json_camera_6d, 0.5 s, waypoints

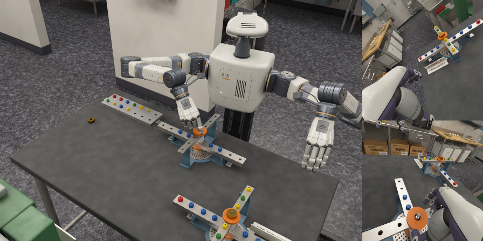R 73 25 1332, 32 71 63, 22 59 -78, 41, tips 16 9 118, 15 86 120, 6 44 69, -10 41 60, -22 41 55. L 429 118 1099, -2 79 61, 41 -55 72, 96, tips 15 12 123, 21 -106 124, 4 -106 125, -13 -107 122, -28 -104 102. Base. Camera 971, 2 -79 -61
{"right": {"position": [0.073, 0.025, 1.332], "rotation": [0.922, -0.384, -0.037, 0.216, 0.592, -0.776], "gripper": 0.041, "thumb": [0.016, 0.009, 0.118], "index": [0.015, 0.086, 0.120], "middle": [0.006, 0.044, 0.069], "ring": [-0.010, 0.041, 0.060], "little": [-0.022, 0.041, 0.055]}, "left": {"position": [0.429, 0.118, 1.099], "rotation": [-0.912, -0.263, 0.316, 0.411, -0.553, 0.725], "gripper": 0.096, "thumb": [0.015, 0.012, 0.123], "index": [0.021, -0.106, 0.124], "middle": [0.004, -0.106, 0.125], "ring": [-0.013, -0.107, 0.122], "little": [-0.028, -0.104, 0.102]}, "base": [0.000, 0.000, 0.000]}

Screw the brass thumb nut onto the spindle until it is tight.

{"right": {"position": [0.073, 0.009, 1.320], "rotation": [0.920, -0.392, -0.031, 0.225, 0.590, -0.776], "gripper": 0.042, "thumb": [0.015, 0.007, 0.119], "index": [0.015, 0.086, 0.120], "middle": [0.006, 0.044, 0.074], "ring": [-0.010, 0.041, 0.065], "little": [-0.021, 0.039, 0.059]}, "left": {"position": [0.429, 0.120, 1.099], "rotation": [-0.912, -0.263, 0.316, 0.411, -0.553, 0.725], "gripper": 0.096, "thumb": [0.015, 0.012, 0.123], "index": [0.021, -0.106, 0.124], "middle": [0.004, -0.106, 0.125], "ring": [-0.013, -0.107, 0.122], "little": [-0.028, -0.104, 0.102]}, "base": [0.000, -0.001, 0.000]}
